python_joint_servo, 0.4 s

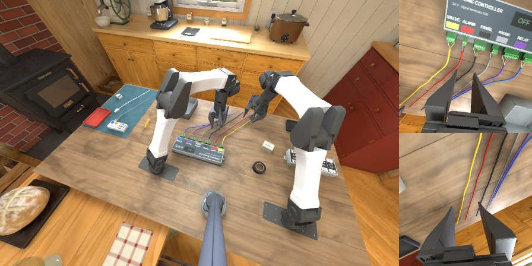R joints 26 43 53 72 81 34, 452 -53 91, 11 23 -97, 11 97 24, 53. L joints 30 28 78 80 84 35, 327 95 93, -14 -4 -99, -10 99 -2, 35. Camera -92 26 635, 54 21 -81, 35 -93 0
right.servo_j([0.452, 0.747, 0.930, 1.265, 1.414, 0.589])
right.gripper.move(0.053)
left.servo_j([0.526, 0.486, 1.365, 1.397, 1.468, 0.618])
left.gripper.move(0.035)

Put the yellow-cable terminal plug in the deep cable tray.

right.servo_j([0.273, 0.634, 1.074, 1.335, 1.481, 0.469])
right.gripper.move(0.066)
left.servo_j([0.712, 0.504, 1.431, 1.339, 1.453, 0.759])
